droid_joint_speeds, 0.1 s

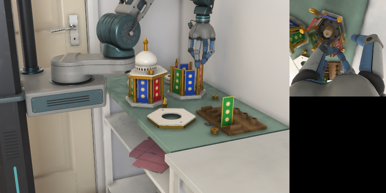R joints 21 -43 36 84 0 61 65, 630 109 915, 0 0 -100, 73 -68 0, 0, tips 0 -10 157, 64 0 158, 0 8 157, -64 0 157. Torso joints 583. Base. Camera -173 -1286 1304, 34 88 -33, 93 -37 -1

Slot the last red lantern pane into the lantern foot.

[-0.01, 0.02, 0.07, -0.02, 0.00, -0.05, -0.01, 1.00, 0.000, 0.000, 0.000, 0.000, 0.000, 0.000, 0.000, 0.000, 0.000, 0.000, 0.000, 0.000, 0.000, 0.000, 0.000, 0.00]
